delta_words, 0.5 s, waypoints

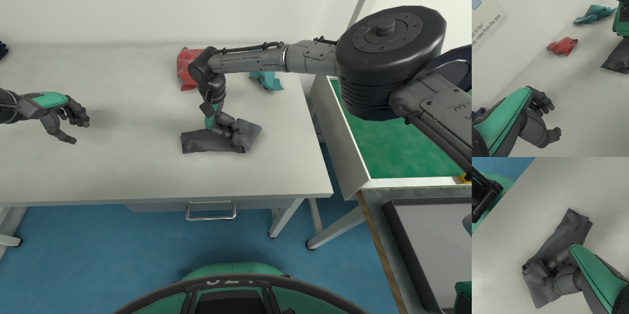R 1 491 400, 71 70 2, -70 71 -2, 3, tips 17 35 126, 22 54 126, 3 52 125, -13 47 121, -28 49 109. L -383 402 332, 0 100 0, -13 0 -99, 36, tips 15 -21 124, 21 -72 125, 4 -73 125, -12 -73 122, -28 -75 109. Base. Head -3 52. Camera 1307, 0 84 54, 100 -1 0

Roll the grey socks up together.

R left 1 up 1 near 1 tipaway 0 open 20t497492499i499513499m501515500r500519500l500518501 L right 0 tipaway 0 open 1t500501500i500500500m500501500r500500500l500500500 B500500500 E500500
